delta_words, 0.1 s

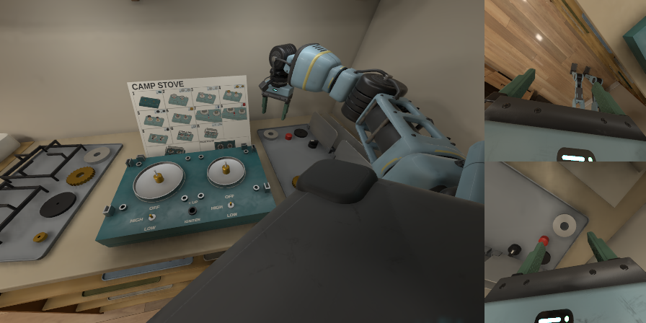R 135 353 628, -1 100 -1, -82 0 58, 82. L -429 232 -84, 0 100 0, 76 0 65, 110. Base. Head -41 46. Camera 476, 0 72 70, 100 0 0

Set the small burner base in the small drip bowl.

R down 10 tipaway 0 L right 0
